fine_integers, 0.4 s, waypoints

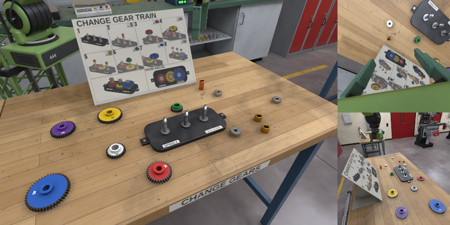R 811 -15 1087, 0 0 -100, 0 -100 0, 104. Base. Camera 941 -701 1279, -26 75 -61, 95 32 -2
81095,-1456,108651,-31405,-5,1,10400,0,0,0

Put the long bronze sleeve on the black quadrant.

81537,-968,107248,-31388,1297,0,9300,2,2,6
